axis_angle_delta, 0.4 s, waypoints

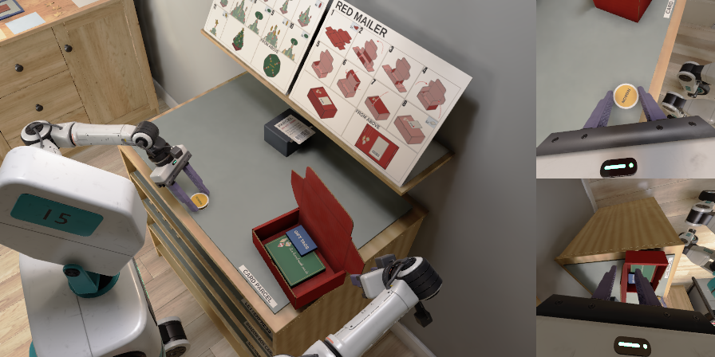R 615 -193 182, 4 50 -87, -100 10 1, 42. L 373 301 28, 34 -41 -85, -77 -64 0, 57. Base. Camera 188 -565 1190, 27 57 -78, 90 -44 -1

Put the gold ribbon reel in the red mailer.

right position: 0.0 -0.1 0.0; rotation: -0.56 -0.80 0.23 0.2
left position: -0.4 -0.9 4.0; rotation: 0.31 0.32 -0.89 0.3; gripper: 5.4
base: 0.0 0.0 0.0
